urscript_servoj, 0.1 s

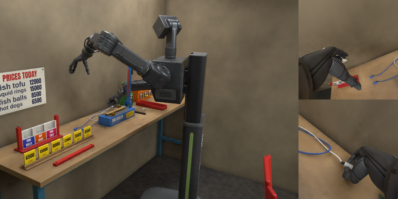R joints 20 58 -33 100 50 -47 39, 528 -310 21, 2 27 -96, 100 -8 0, 3, tips 14 27 90, 15 47 92, 5 38 53, -9 36 47, -18 35 43. L joints 129 32 -114 100 88 -67 68, 560 102 353, 0 0 -100, -100 0 0, 81, tips 13 10 103, 18 -89 104, 3 -90 105, -11 -90 102, -24 -88 86. Torso joints 681. Base. Camera -209 1532 627, 23 -94 -26, -97 -25 4
servoj([0.3456, 1.0185, -0.5825, 1.7431, 0.8679, -0.8175, 0.6851]) # right
rq_move(246) # right
set_thumb([0.014, 0.027, 0.090]) # right
set_index([0.015, 0.047, 0.092]) # right
set_middle([0.005, 0.038, 0.053]) # right
set_ring([-0.009, 0.036, 0.047]) # right
set_little([-0.018, 0.035, 0.043]) # right
servoj([2.2590, 0.5664, -1.9920, 1.7481, 1.5346, -1.1734, 1.1818]) # left
rq_move(0) # left
set_thumb([0.013, 0.010, 0.103]) # left
set_index([0.018, -0.089, 0.104]) # left
set_middle([0.003, -0.090, 0.105]) # left
set_ring([-0.011, -0.090, 0.102]) # left
set_little([-0.024, -0.088, 0.086]) # left
set_torso([0.681])
set_base([0.000, 0.000, 0.0000])

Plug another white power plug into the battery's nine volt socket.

servoj([0.4007, 1.1335, -0.5326, 1.8517, 1.0302, -0.9089, 0.6370]) # right
rq_move(253) # right
set_thumb([0.015, 0.030, 0.089]) # right
set_index([0.016, 0.043, 0.090]) # right
set_base([0.000, 0.000, 0.0002])
